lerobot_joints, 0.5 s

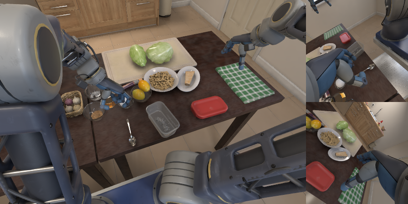R joints -57 -33 -92 106 -12 44 -38, 506 -467 1055, 0 0 -100, 100 0 0, 81, tips 13 -10 103, 18 89 104, 3 90 105, -11 90 102. L joints -32 16 -23 116 -142 -73 89, 496 -18 966, -42 18 -89, 2 98 19, 28, tips 13 -11 90, 13 -68 91, 6 -36 62, -8 -34 55. Torso joints 452. Camera 133 -26 1436, 58 -21 -79, -34 -94 0
{"right_j1.pos": -57.1, "right_j2.pos": -33.3, "right_j3.pos": -92.0, "right_j4.pos": 105.6, "right_j5.pos": -12.3, "right_j6.pos": 44.0, "right_j7.pos": -37.5, "right_grip.pos": 100, "right_thumb_x.pos": 12.5, "right_thumb_y.pos": -10.3, "right_thumb_z.pos": 103.3, "right_index_x.pos": 17.8, "right_index_y.pos": 89.0, "right_index_z.pos": 104.3, "right_middle_x.pos": 3.3, "right_middle_y.pos": 89.6, "right_middle_z.pos": 105.3, "right_ring_x.pos": -10.6, "right_ring_y.pos": 89.9, "right_ring_z.pos": 102.2, "left_j1.pos": -31.7, "left_j2.pos": 16.4, "left_j3.pos": -23.0, "left_j4.pos": 115.8, "left_j5.pos": -142.2, "left_j6.pos": -72.8, "left_j7.pos": 88.6, "left_grip.pos": 35, "left_thumb_x.pos": 13.0, "left_thumb_y.pos": -11.3, "left_thumb_z.pos": 90.4, "left_index_x.pos": 13.0, "left_index_y.pos": -67.6, "left_index_z.pos": 91.4, "left_middle_x.pos": 5.6, "left_middle_y.pos": -36.5, "left_middle_z.pos": 62.1, "left_ring_x.pos": -8.4, "left_ring_y.pos": -33.9, "left_ring_z.pos": 55.3, "t1.pos": 452.2}

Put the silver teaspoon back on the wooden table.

{"done": true}
